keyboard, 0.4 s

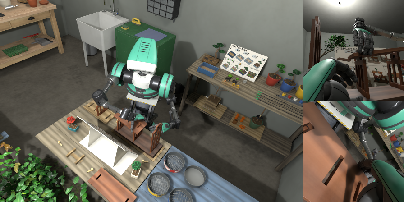R -3 1126 899, 20 97 -15, 57 1 82, 96, tips 16 -19 120, 20 114 119, 4 112 123, -13 111 120, -29 107 101. L 105 1214 950, -91 41 -7, 29 74 60, 29, tips 15 -24 124, 21 -69 125, 4 -69 125, -12 -69 122, -28 -72 109. Base. Camera 2112, 6 69 72, 100 -9 0

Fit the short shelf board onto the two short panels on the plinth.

R> a3 r2 w1 k1 thumb -2 0 0 ring 0 3 -1
